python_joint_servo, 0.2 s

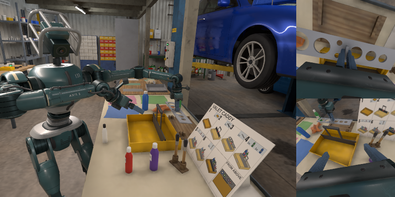R joints 97 18 -89 95 97 -38 0, 469 149 270, 18 79 -58, 98 -22 0, 110. L joints 103 73 -105 70 -90 85 -135, 468 575 145, 6 7 -100, 75 -67 0, 8. Torso joints 412. Base. Camera 1032 -444 588, -60 74 -31, 77 64 4
right.servo_j([1.692, 0.311, -1.548, 1.662, 1.686, -0.668, 0.003])
right.gripper.move(0.110)
left.servo_j([1.794, 1.278, -1.825, 1.223, -1.566, 1.487, -2.359])
left.gripper.move(0.008)
torso.move(0.412)
base.move(0.000, 0.000, 0.000)

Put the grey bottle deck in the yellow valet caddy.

right.servo_j([1.692, 0.312, -1.549, 1.663, 1.685, -0.668, 0.004])
left.servo_j([1.815, 1.317, -1.811, 1.318, -1.555, 1.543, -2.303])
left.gripper.move(0.000)
